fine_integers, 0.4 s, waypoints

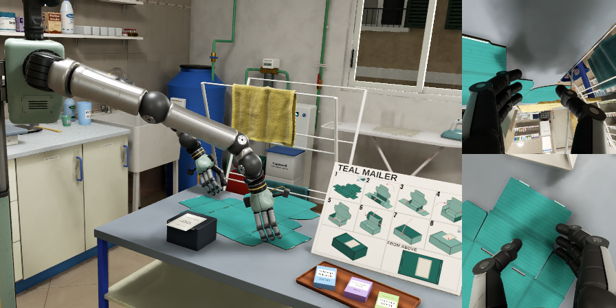R 715 -588 34, 33 -18 -93, -58 -82 -5, 56, tips 0 -38 145, 23 36 146, 0 36 146, -23 36 146. L 730 -139 41, 47 -42 -77, 77 63 12, 56, tips 0 37 145, 23 -36 147, 0 -36 147, -23 -36 147. Base. Camera -34 -1772 639, 43 87 -25, 90 -43 5
71535,-58825,3438,28718,-9274,5763,5563,0,-3774,14526,2303,3559,14637,0,3559,14637,-2303,3559,14637,72956,-13873,4148,11046,22109,-2331,5559,0,3738,14474,2303,-3591,14668,0,-3591,14668,-2303,-3591,14668,0,0,0

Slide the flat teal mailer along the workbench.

71535,-58825,2638,28741,-9178,5796,5598,0,-3768,14535,2303,3591,14641,0,3592,14641,-2303,3592,14641,73223,-13778,2948,10853,22418,-2597,5610,0,3811,14505,2303,-3627,14672,0,-3626,14672,-2303,-3626,14672,8,-4,-1
